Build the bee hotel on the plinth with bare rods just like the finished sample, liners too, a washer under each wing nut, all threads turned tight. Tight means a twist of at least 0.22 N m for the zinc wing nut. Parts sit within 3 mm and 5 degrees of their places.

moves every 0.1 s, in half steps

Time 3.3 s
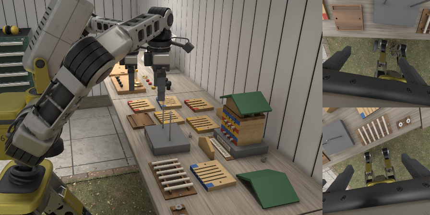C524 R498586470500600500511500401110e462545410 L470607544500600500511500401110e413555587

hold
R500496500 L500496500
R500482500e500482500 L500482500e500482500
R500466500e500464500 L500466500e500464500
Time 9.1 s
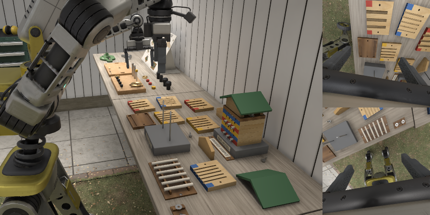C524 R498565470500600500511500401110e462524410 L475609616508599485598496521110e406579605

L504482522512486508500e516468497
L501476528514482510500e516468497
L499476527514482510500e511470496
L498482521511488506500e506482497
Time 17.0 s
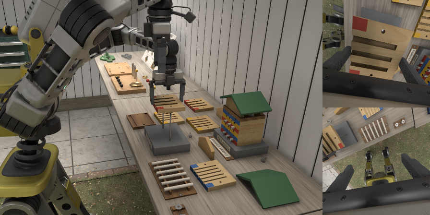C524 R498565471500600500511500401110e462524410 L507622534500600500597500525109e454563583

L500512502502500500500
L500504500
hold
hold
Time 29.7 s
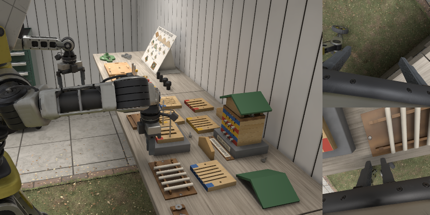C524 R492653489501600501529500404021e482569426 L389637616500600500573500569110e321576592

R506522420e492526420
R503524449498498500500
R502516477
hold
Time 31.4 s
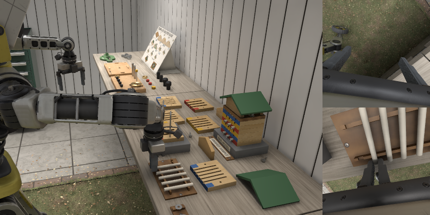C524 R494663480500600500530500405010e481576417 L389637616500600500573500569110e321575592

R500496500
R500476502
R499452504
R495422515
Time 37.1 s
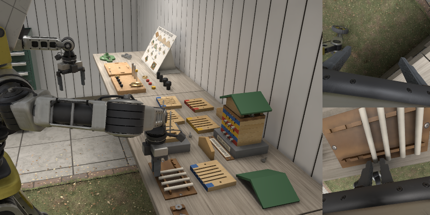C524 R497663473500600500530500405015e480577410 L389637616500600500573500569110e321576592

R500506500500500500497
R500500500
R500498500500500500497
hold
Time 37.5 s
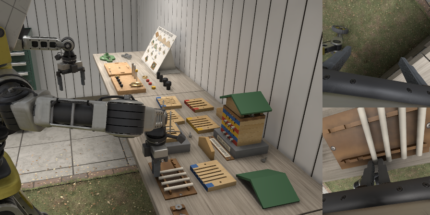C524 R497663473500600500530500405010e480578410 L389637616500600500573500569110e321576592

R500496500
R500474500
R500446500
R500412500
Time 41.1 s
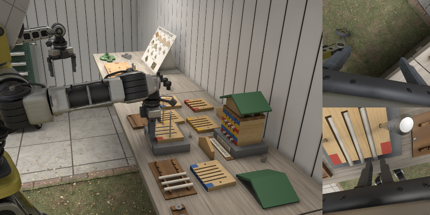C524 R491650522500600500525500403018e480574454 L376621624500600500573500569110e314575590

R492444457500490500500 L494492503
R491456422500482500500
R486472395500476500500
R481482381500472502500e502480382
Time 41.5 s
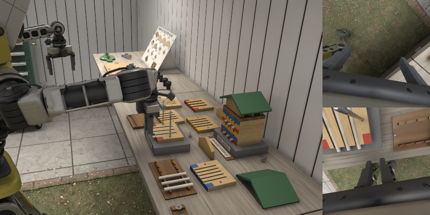C524 R489641507501600501537500407018e482568437 L376620625500600500573500569110e313575590

R481486379498472502500
R482488383498472500500
R483490389498474500500
R487492411498478500500 L500500500
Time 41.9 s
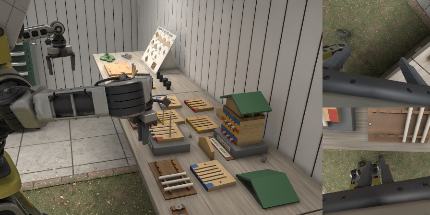C524 R485638482500600501555501416018e479568412 L376620624500600500573500569110e313575590

R492494441498486500500
R497498470498492500500
hold
hold
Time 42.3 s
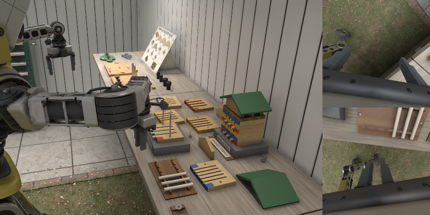C524 R484637474500600500561500421018e476569404 L376620625500600500573500569110e313575590

R500500500
hold
B506500498
B517500494
B530500490
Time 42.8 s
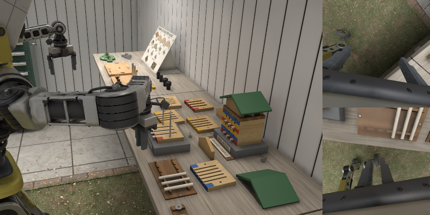C524 R485637475501600500560500420018e478569405 L379620626500600500573500568110e317575592

B542499487
B551499484
B558499482
B563499481
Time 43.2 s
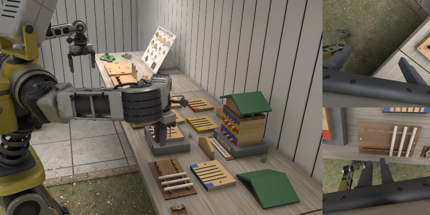C524 R503637482500600500556500417018e492569412 L403620637500600500576500565110e339575606

B565499480
L502500500 B565499479
R500500498 B562499480
B557499482
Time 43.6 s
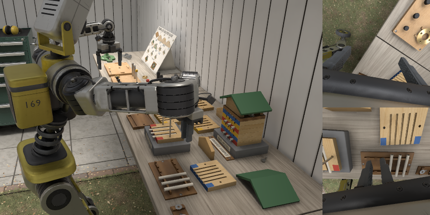C524 R526637490500600500551500414018e511569420 L436620651500600500580500560110e370575623

L498500500 B549499485
B539499487
B528500491
B517500495
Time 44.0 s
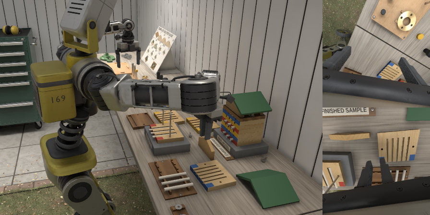C524 R541637494500600500548500412018e523569425 L458620659500600500582500557110e391575634

B506500496
B500500487
B498500471
B499500454
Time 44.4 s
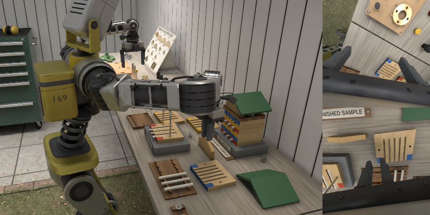C524 R541637489500600500544500410018e521569421 L465620658500600500585500553110e397575635

R502502498 L506500499500502500500 B500500442
B501500434
B501500432
B501500435
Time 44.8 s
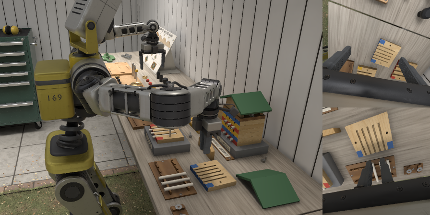C524 R536637467500600500526500404018e503569405 L493620647500600500593500536110e422575638

B500500443
B500500455
L498500500 B500500470
R500500502
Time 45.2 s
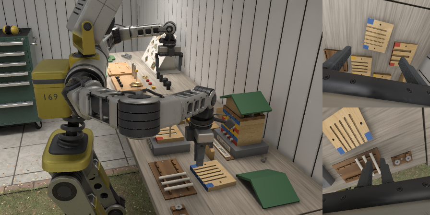C524 R530637452500600500513500401018e488569395 L512620636500600500597500523110e440575637

R503500504 L496500503
hold
hold
hold
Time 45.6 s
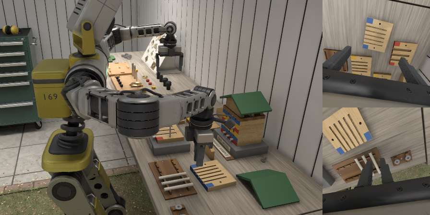C524 R530637453500600500513500401018e488569395 L511620637500600500597500522110e440575637

L500524500
L500554502
L500586502
L500608502
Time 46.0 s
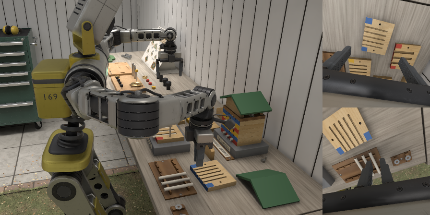C524 R530637452500600500513500401018e488569395 L511630637500600500597500522110e439577638

L500618502
L500614502
L500590500
L500562500
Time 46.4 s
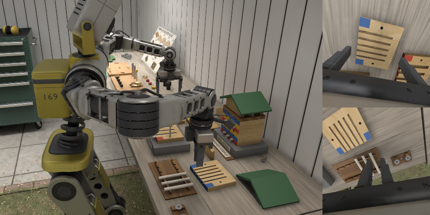C524 R530637452500600500513500401018e488569395 L511653637500600500597500522110e441582638

L502530500
hold
L500500500
hold
L500500500498500500500
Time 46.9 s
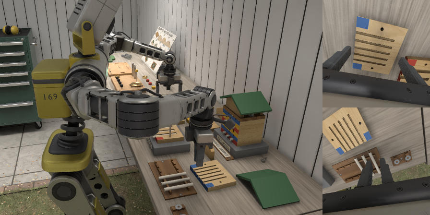C524 R530637452500600500513500401018e488569395 L512657637500600500597500522110e442582637

L502510502484500503500
L506520501470498505500
L506522501476498504500e526502496
L502518500e514498500
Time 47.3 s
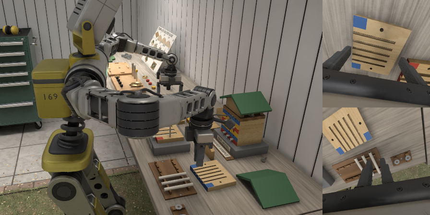C524 R530637452500600500513500401018e488569395 L513661637497599485597506523110e446583637

L496512499
L491506497
L491502497501500496500
L494504499503500493500
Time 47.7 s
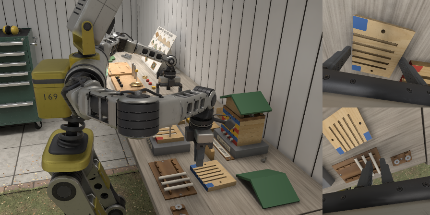C524 R530637452500600500513500401018e488569395 L511662637498599485597505523110e445583637

L496506501507500493500
L496506499510500496500
L498506498516500501500
L498506500523500504494
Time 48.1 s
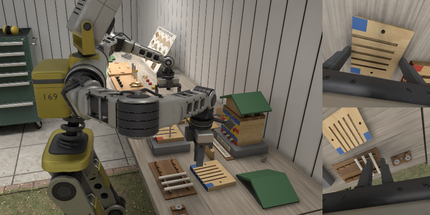C524 R530637452500600500513500401018e488569395 L511663637501600493597500523110e443583637

hold
L500502500506500501500
hold
hold
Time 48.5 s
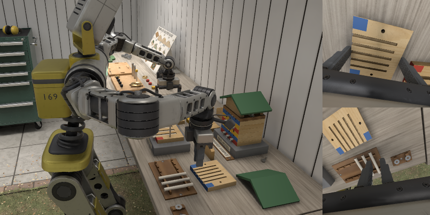C524 R530637452500600500513500401018e488569395 L511664637500600500597500523109e443583637

hold
L500480498
L499454492
L499422474
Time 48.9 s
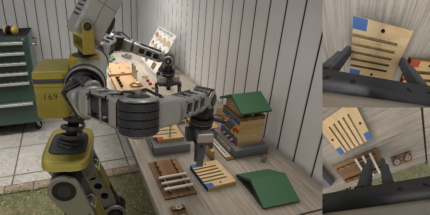C524 R530637452500600500513500401018e488569395 L510657635500600501597500523109e442582638

L498406454
L499406433
L497416415
L497428401
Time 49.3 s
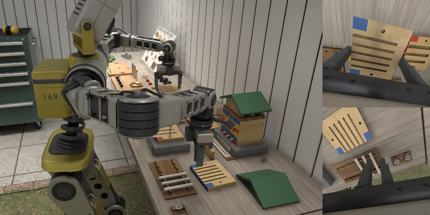C524 R530637452500600500513500401018e488569395 L510638620500600501597499523109e439579638

L498438395e526478496
L497450389498498500500e537474492
L497456387e550470485
L496460385
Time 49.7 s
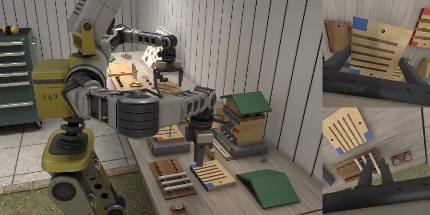C524 R530637452500600500513500401018e488569395 L509628596500600501597500524109e447574636

L496458385
L496460385
L496460385
L496462385498498500500e575452451
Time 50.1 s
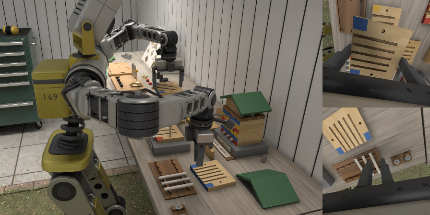C524 R530637452500600500513500401018e488569395 L508619572500600501597500524109e462567630

L496464385
L497466387
L497472389
L496484393
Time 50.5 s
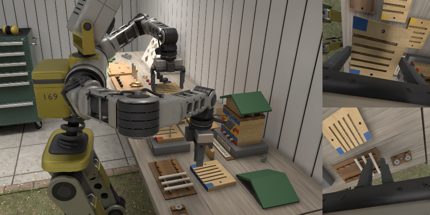C524 R530637452500600500513500401018e488569395 L507613547500600500597500525109e477558616

L495496401
L498520427500498500500e543490442
L500540455e530504462
L499546482e518514485
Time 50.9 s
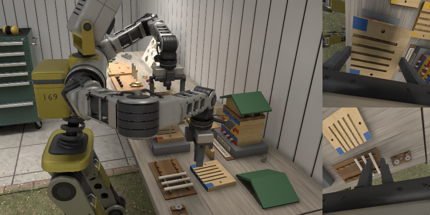C524 R530637452500600500513500401018e488569395 L507618534500600501597500526109e487556603

L499538496e510516496
L500522500e504510501
Le502504500
hold
hold
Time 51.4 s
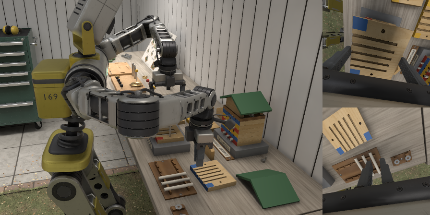C524 R530637452500600500513500401018e488569395 L507622534500600501597500525109e489558603

L500524500
L500552500
L498574500
L498584500
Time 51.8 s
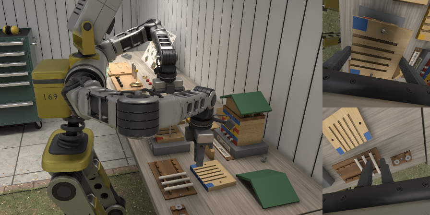C524 R530637452500600500513500401018e488569395 L507631534500600500597500525109e491562602

L498584500
L500578500e513536494
L498556500e509526494
L498534500500500500510e506518497
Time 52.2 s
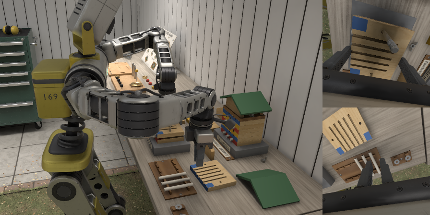C524 R530637452500600500513500401018e488569395 L507647534500600500597500525110e494570601

L498516500e502506500
hold
hold
hold
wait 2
